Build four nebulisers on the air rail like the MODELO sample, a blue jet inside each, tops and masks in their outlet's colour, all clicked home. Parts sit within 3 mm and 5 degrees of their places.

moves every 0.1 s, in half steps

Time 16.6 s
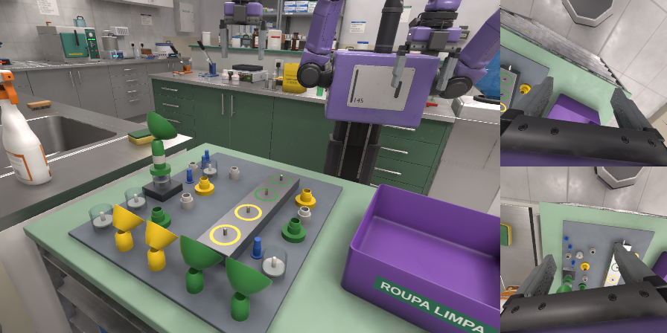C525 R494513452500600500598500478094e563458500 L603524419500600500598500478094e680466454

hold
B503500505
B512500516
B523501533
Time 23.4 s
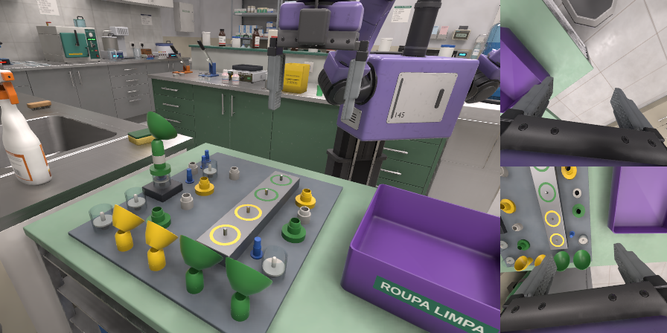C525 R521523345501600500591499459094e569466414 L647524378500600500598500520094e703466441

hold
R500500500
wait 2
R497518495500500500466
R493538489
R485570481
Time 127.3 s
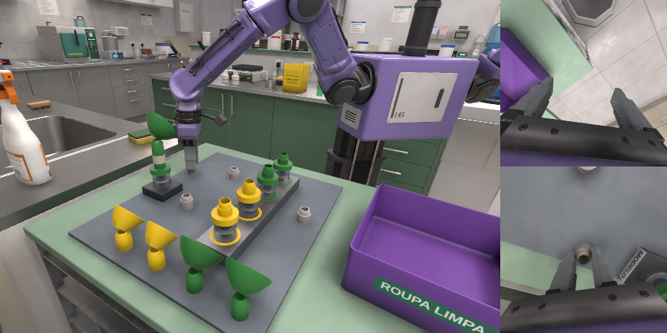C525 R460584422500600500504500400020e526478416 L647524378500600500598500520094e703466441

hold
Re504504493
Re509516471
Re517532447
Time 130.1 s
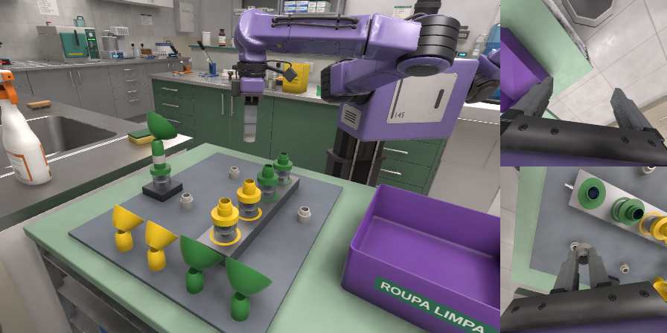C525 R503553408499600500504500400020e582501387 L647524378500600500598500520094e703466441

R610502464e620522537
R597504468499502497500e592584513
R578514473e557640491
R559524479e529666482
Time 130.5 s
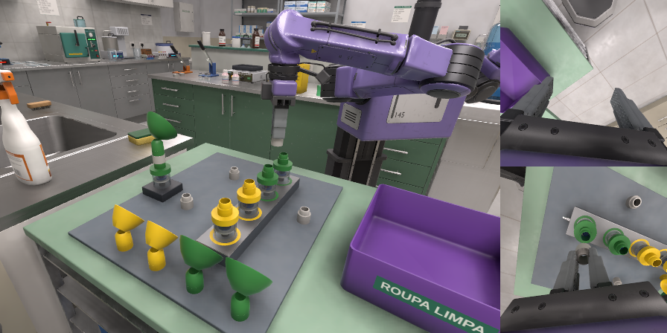C525 R519553403499600500503500400020e600512390 L647524379500600500598500520094e703466441

R536524486501498498500e511628487
R516516495e502572494
Re498524499
R501502503500500500500
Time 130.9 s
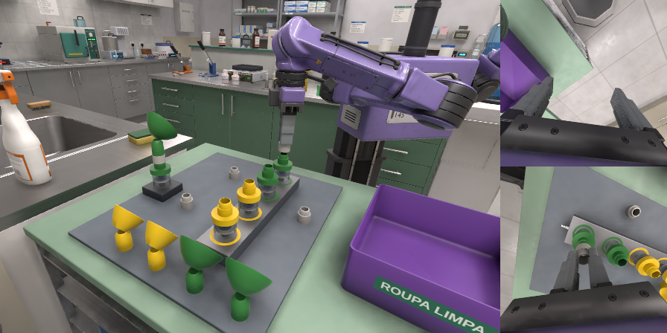C525 R522556402500600500504500400020e601527389 L647524378500600500598500520094e703466441

hold
hold
R500508500
R498512499e498514499
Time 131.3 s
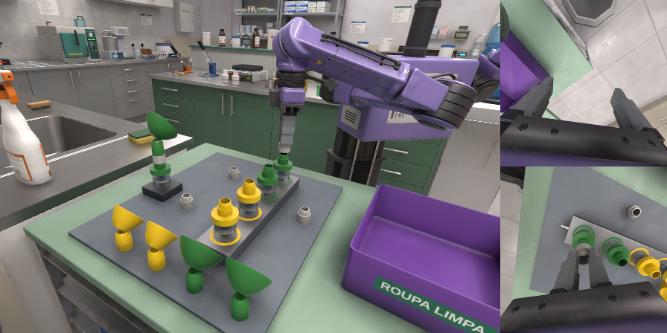C525 R522557402500600500503500400020e601528389 L647524378500600500598500520094e703466441

R499518502e500518500
R500518500e500524500
R500520500e502522501
R500520500e502524501
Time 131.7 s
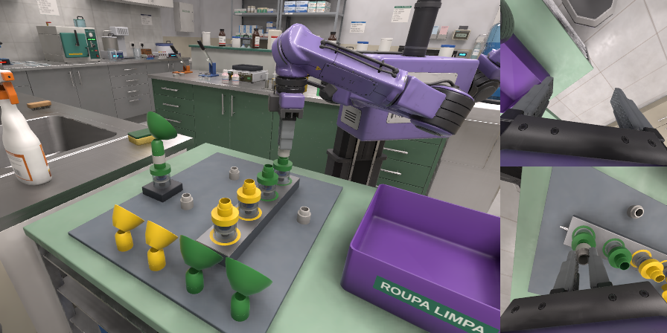C525 R522559402500600500504500400020e601531389 L647524379500600500598500520094e703466441

R498524499e496520501
R497528497e497520501
R495534496e497524501
R493538496e499522502
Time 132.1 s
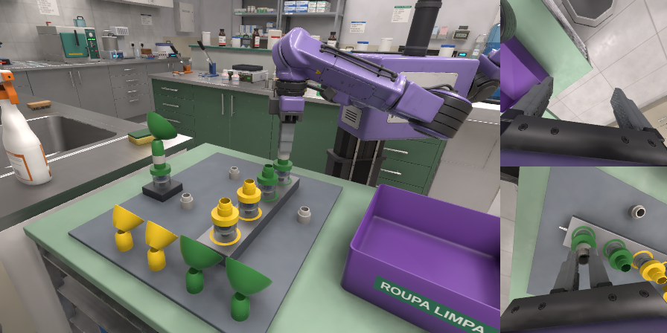C525 R522561402499600500504500400020e600533389 L648524379500600500598500520094e703466441

R493534496
R495530496
R497518497
R498508499
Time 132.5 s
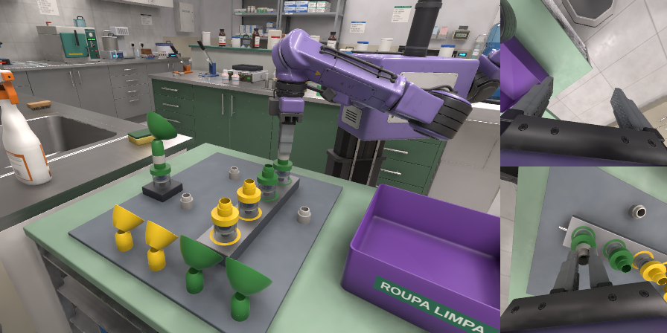C525 R522561402499600500504500400020e600534389 L648524379500600500598500520094e703466441

R500502500
R502498501
R502496501
hold
hold
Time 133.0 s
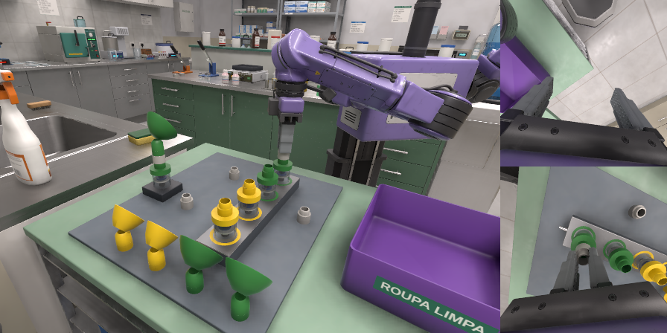C525 R522561401500600500504500400020e601533389 L647524378500600500598500520094e703466441

hold
R502496501500500500514
hold
hold
hold
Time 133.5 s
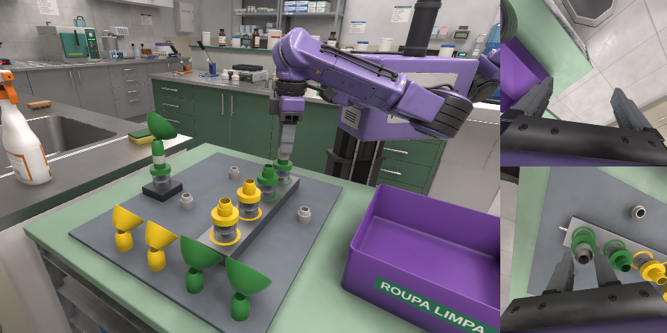C525 R522561402499600500504500400034e601533389 L647524379500600500598500520094e703466441

R497488501
R494468504e488482492
R473454512e457474478
R440454529500500500503e418474461
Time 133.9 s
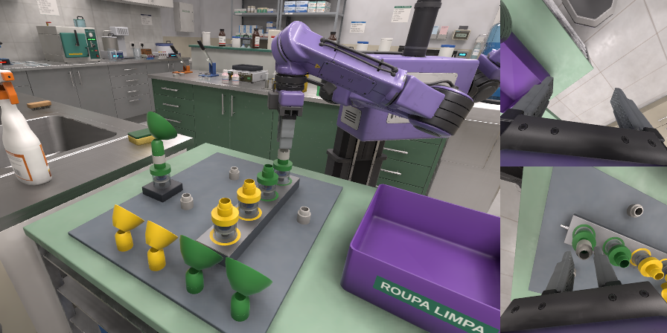C525 R521557402500600500504500400034e599530388 L647524378500600500598500520094e703466441

R405468545e377474452
R385486555e359474456 Le500500500
R380512558e357490468
R387540556e368508480
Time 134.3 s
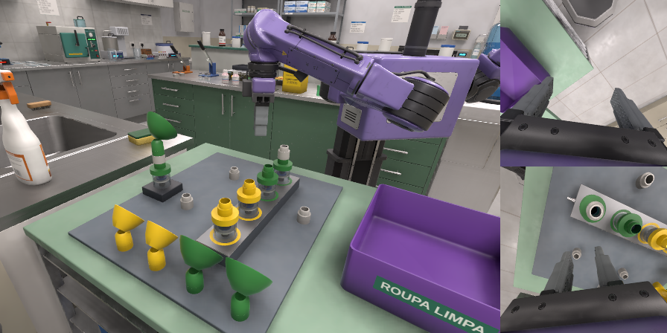C525 R507553409500600500504500400037e578526381 L647524378500600500598500520094e703466441

R407568546e397534492
R434596533e430556501
R462604519e465564505
R482596509e492560506
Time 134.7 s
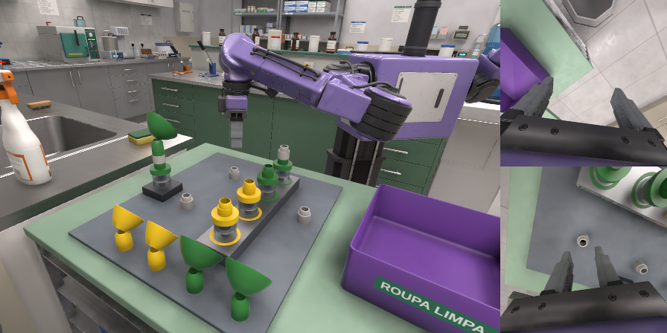C525 R492567416500600500504500400037e564533380 L647524379500600500598500520094e703466441

R494570504e503542505
Re505524504
R502516501
hold
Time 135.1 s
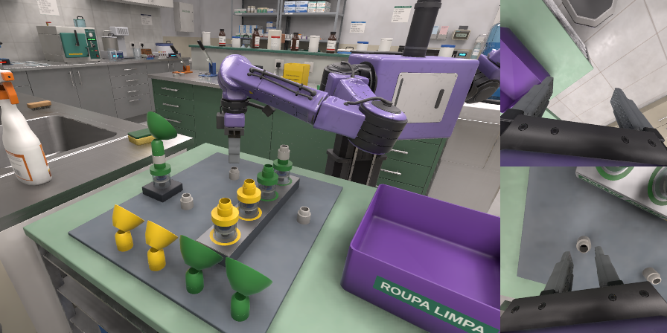C525 R491575417500600500504500400037e564538380 L647524378500600500598500520094e703466441

hold
R500500500
R500502500
R500518500
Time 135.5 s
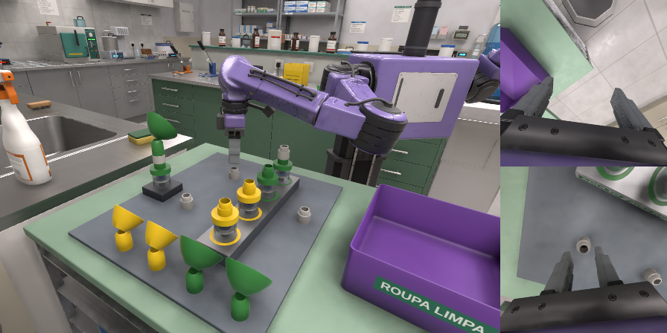C525 R491576417500600500504500400037e565539380 L647524378500600500598500520094e703466441

R500536500
R500548500
R500550500
R500534500
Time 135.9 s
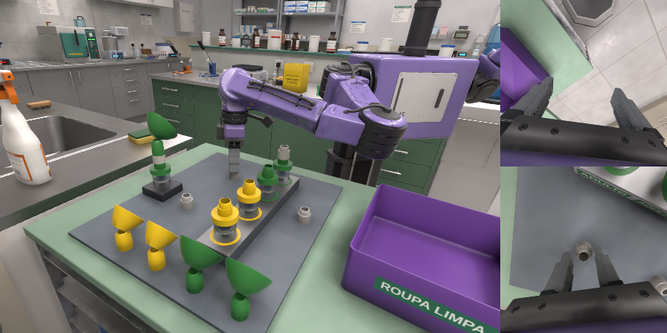C525 R491583417500600500504500400037e566541381 L647524378500600500598500520094e703466441

R500518500
hold
R502500501500500500463
hold
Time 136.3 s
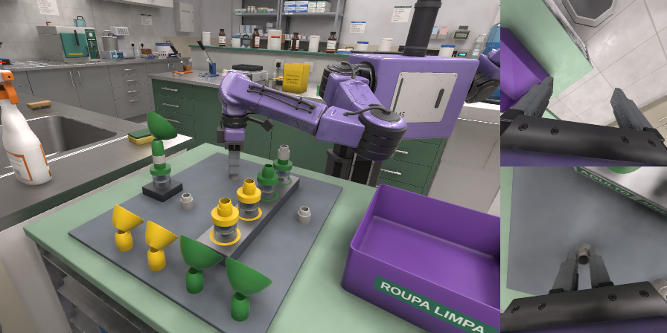C525 R491585417500600500504500400020e566542381 L647524379500600500598500520094e703466441

R500500500
hold
R500496500
R500478500
R500454500
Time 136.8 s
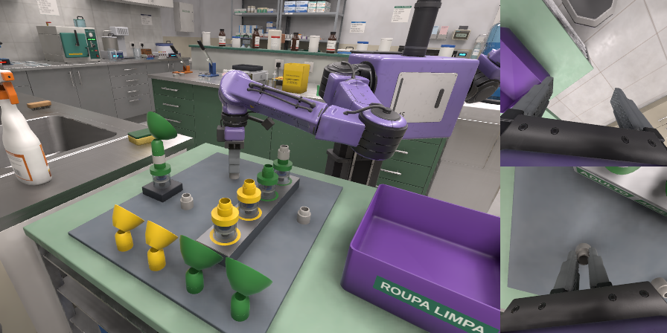C525 R491583416500600500504500400019e566542381 L647524378500600500598500520094e703466441

R500424500e487458494
R503402499e487448494
R507388492e491440495
R515386480e508434496
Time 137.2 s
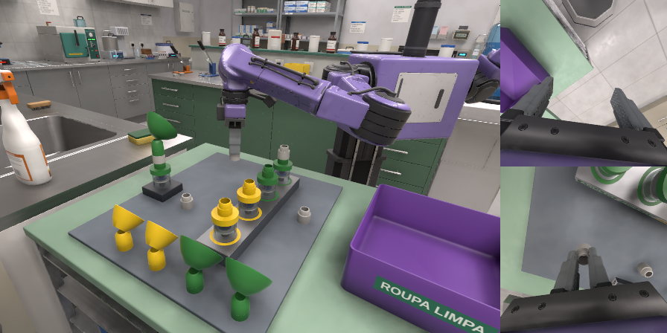C525 R491567416500600500504500400019e564534380 L647524379500600500598500520094e703466441

R529400457e534436500
R543416432e564440504
R559446408e589458510
R569468392e604472517
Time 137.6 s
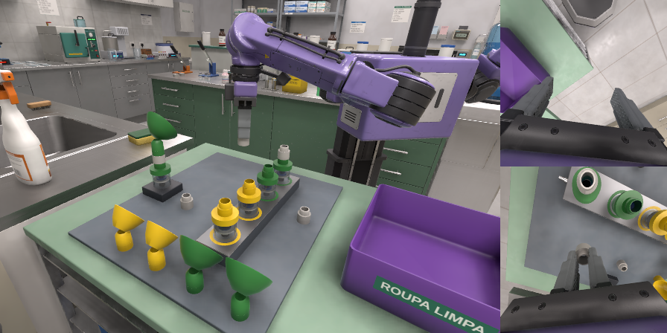C525 R498554404499600500504500400019e573524380 L647524379500600500598500520094e703466441

R574488383e606478524
R571498384e594486526
R558510405e572494523
R542522434e547504517
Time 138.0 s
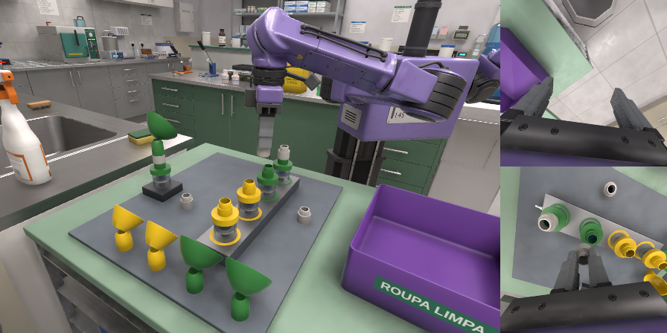C525 R509553388499600501504501400019e589522384 L647524378500600500598500520094e703466441

R522520465e527508509
R509514484
hold
hold
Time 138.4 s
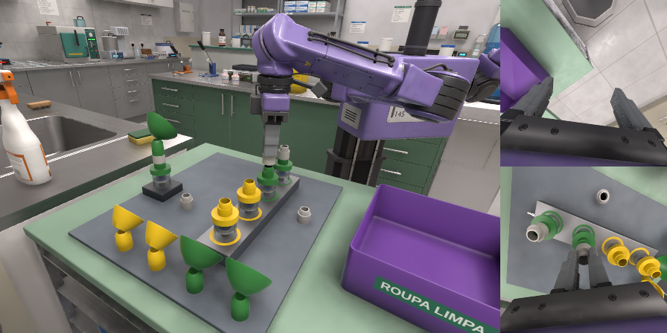C525 R511556383500600500504500400019e593523385 L647524378500600500598500520094e703466441

hold
hold
R499504502
R499510502
R499516502
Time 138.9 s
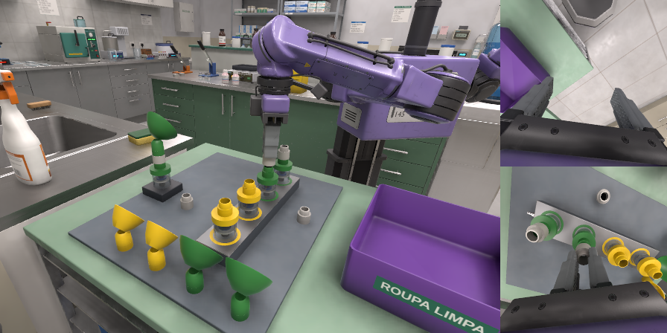C525 R511557384500600500504500400019e593523385 L647524379500600500598500520094e703466441

R500518500
R500520500
R501520498
R498524499
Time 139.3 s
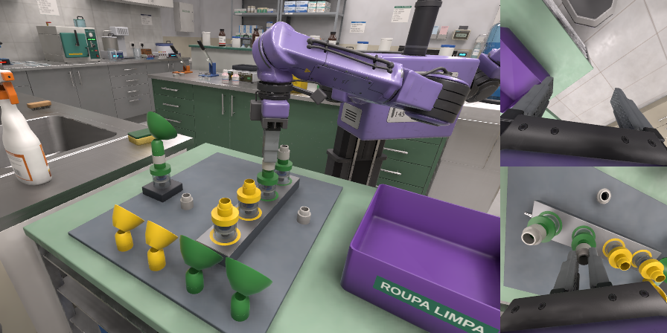C525 R512560384499600500504500400019e593525385 L647524379500600500598500520094e703466441

R497530497
R495536496
R494540494e496526499
R491536495
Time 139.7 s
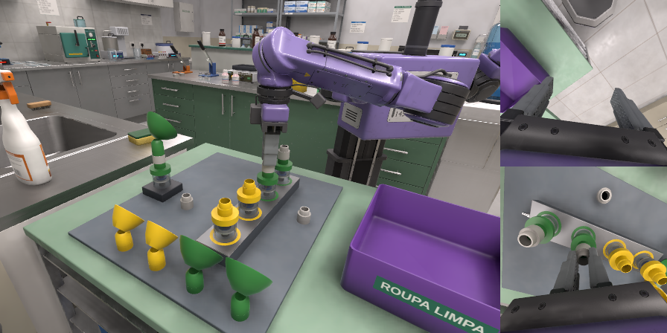C525 R511561383499600500504500400019e593526385 L648524379500600500598500520094e703466441

R493530496
R495520496
R498510499
R500502500
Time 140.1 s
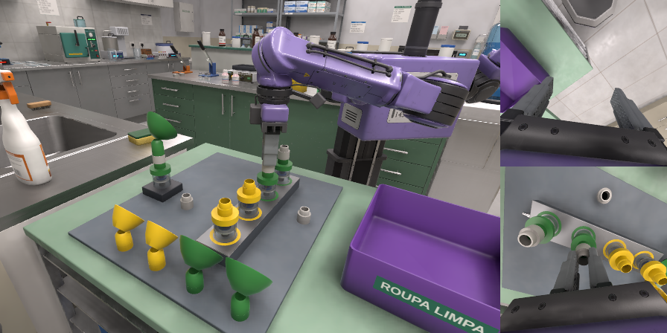C525 R511561383500600500504500400019e593526385 L648524379500600500598500520094e703466441

R502498501
R502496501
hold
hold
R501496503500500500515
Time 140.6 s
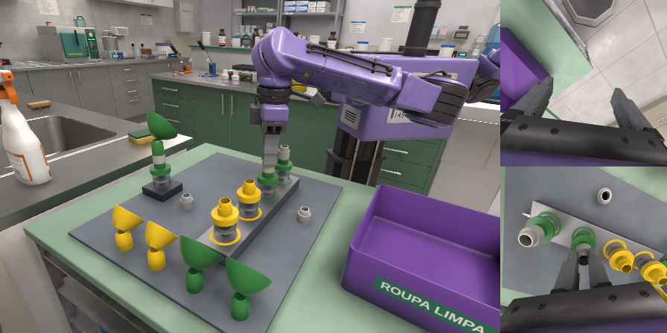C525 R511561383500600500504500400019e593526385 L647524378500600500598500520094e703466441

hold
hold
hold
R501496498
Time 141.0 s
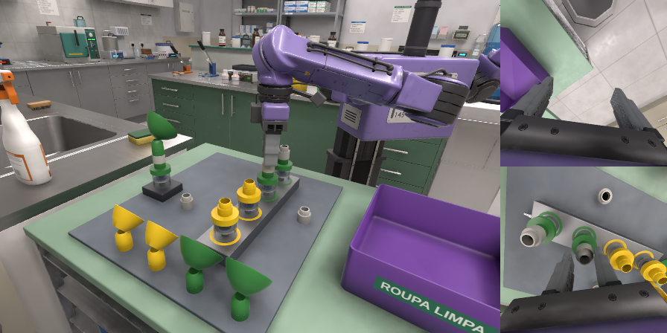C525 R512561384499600500503500400034e593525385 L647524379500600500598500520094e703466441

R501480496500498500500
R504462495500496500500
R505464497e508454507
R504476499e510432514
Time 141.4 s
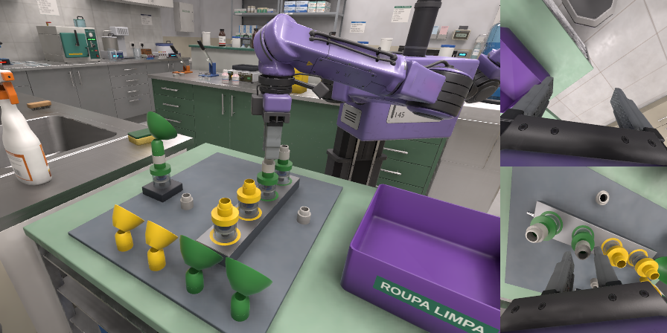C525 R512556383499600500505500400034e594522386 L647524378500600500598500520094e703466441

Re513410523
R500498500e512402529
R500500500500500500500e507394536
Re501392542
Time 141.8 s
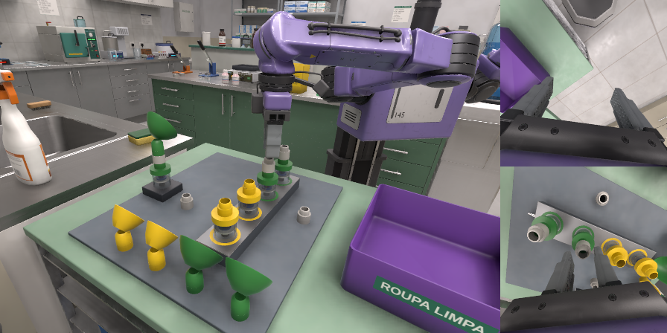C525 R512555383500600500505500400034e596506390 L647524378500600500598500520094e703466441

Re495392549
Re487394554
Re478396560
Re471398564
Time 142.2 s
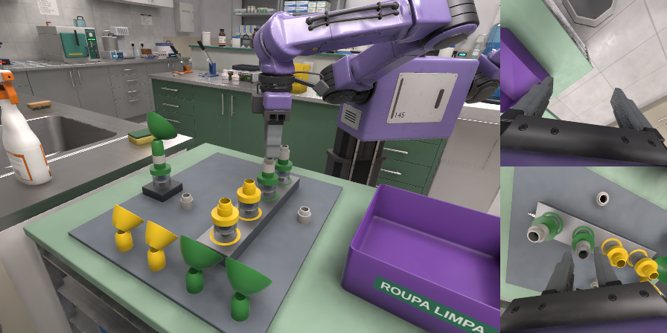C525 R512556383500600500505500400034e594488398 L647524378500600500598500520094e703466441

Re463402570
Re453406573
Re445414579
Re438420581
